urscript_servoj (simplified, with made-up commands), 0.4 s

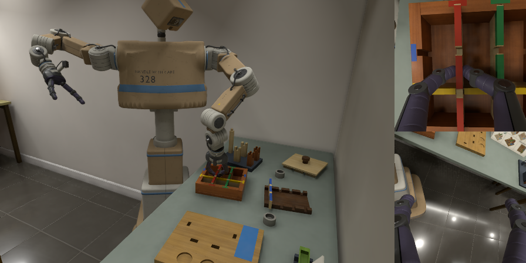R joints 67 132 -66 141 -35 37 138, 228 -369 382, 46 58 -67, 89 -33 32, 126, tips 0 -74 146, 0 74 147. L joints 79 14 -124 76 -68 16 41, 289 236 53, -39 11 -91, 36 93 -5, 2, tips 0 9 145, 0 -10 146. Torso joints 616. Base. Camera 1258 63 596, -94 8 -33, 8 100 1
right: servoj([1.1658, 2.2954, -1.1529, 2.4529, -0.6050, 0.6543, 2.4001])
right: rq_move(0)
right: set_thumb([0.000, -0.074, 0.146])
right: set_index([0.000, 0.074, 0.147])
left: servoj([1.3835, 0.2445, -2.1585, 1.3296, -1.1895, 0.2740, 0.7189])
left: rq_move(252)
left: set_thumb([0.000, 0.009, 0.145])
left: set_index([0.000, -0.010, 0.146])
set_torso([0.616])
set_base([0.000, 0.000, 0.0000])

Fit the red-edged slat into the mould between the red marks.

left: servoj([1.3589, 0.2291, -2.1702, 1.2865, -1.1739, 0.2740, 0.7003])
left: rq_move(255)
left: set_thumb([0.000, -0.016, 0.130])
left: set_index([0.000, 0.029, 0.119])
